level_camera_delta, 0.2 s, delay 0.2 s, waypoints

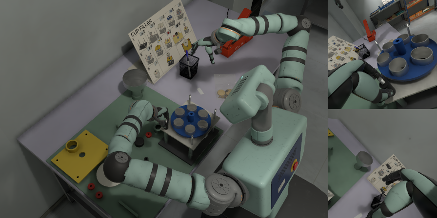R 151 898 1004, 0 100 0, -78 0 62, 81, tips 13 -10 103, 18 89 104, 3 90 105. L -5 1084 800, 24 96 -12, -40 -1 -92, 6, tips 13 -26 104, 13 -53 105, 6 -37 53. Base. Camera 1993, -1 78 63, 100 1 0

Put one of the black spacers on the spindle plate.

R501500500500500500500 L500502500500500500494t500492497i502507498m500500500 B500500500
